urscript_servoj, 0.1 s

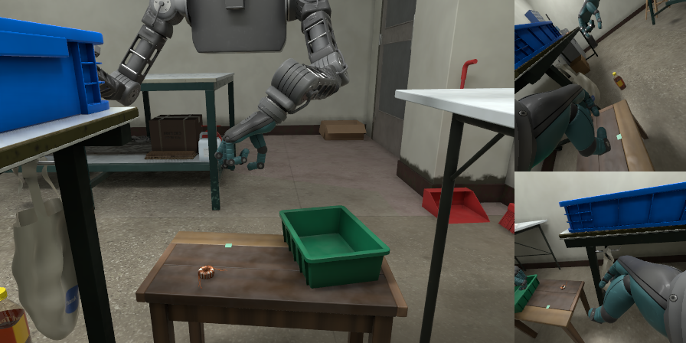R joints 5 32 2 106 57 -62 27, 555 -274 689, 8 63 -77, 99 -13 0, 29, tips 15 16 124, 15 77 125, 6 44 74, -10 40 66. L joints 41 11 -29 60 61 -74 -63, 618 78 588, 1 -4 -100, -20 98 -4, 14, tips 17 -27 106, 17 -68 108, 6 -43 74, -10 -40 66. Torso joints 134. Base. Camera 1352 184 814, -95 -9 -29, -9 100 -2
servoj([0.0861, 0.5642, 0.0301, 1.8528, 0.9870, -1.0823, 0.4692]) # right
rq_move(178) # right
set_thumb([0.015, 0.016, 0.124]) # right
set_index([0.015, 0.077, 0.125]) # right
set_middle([0.006, 0.044, 0.074]) # right
set_ring([-0.010, 0.040, 0.066]) # right
servoj([0.7182, 0.1847, -0.5118, 1.0438, 1.0644, -1.2948, -1.1058]) # left
rq_move(219) # left
set_thumb([0.017, -0.027, 0.106]) # left
set_index([0.017, -0.068, 0.108]) # left
set_middle([0.006, -0.043, 0.074]) # left
set_ring([-0.010, -0.040, 0.066]) # left
set_torso([0.134])
set_base([0.000, 0.000, 0.0000])

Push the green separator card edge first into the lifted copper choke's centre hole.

servoj([0.0895, 0.5673, 0.0328, 1.8605, 0.9872, -1.0908, 0.4771]) # right
set_index([0.016, 0.077, 0.125]) # right
servoj([0.7187, 0.1874, -0.5107, 1.0569, 1.0634, -1.3027, -1.0959]) # left
set_thumb([0.017, -0.027, 0.107]) # left
set_index([0.017, -0.067, 0.108]) # left
set_middle([0.006, -0.043, 0.075]) # left
set_torso([0.107])
